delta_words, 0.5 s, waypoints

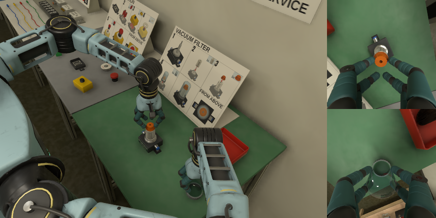R 121 701 373, 0 100 0, 100 0 9, 38, tips 19 -27 131, 19 28 131, -19 27 131, -19 -27 131. L -36 651 590, 0 100 0, -98 -1 -18, 27, tips 18 22 130, 19 -21 131, -19 -11 128, -19 10 128. Base. Camera 762, 2 71 71, 100 -2 0

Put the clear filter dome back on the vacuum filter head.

R away 1 close 14t500508498i500487497m500488497r500511497 L left 15 up 1 near 16 ccw 77 open 6t500503501i500496500m500487504r500513503 B500501500
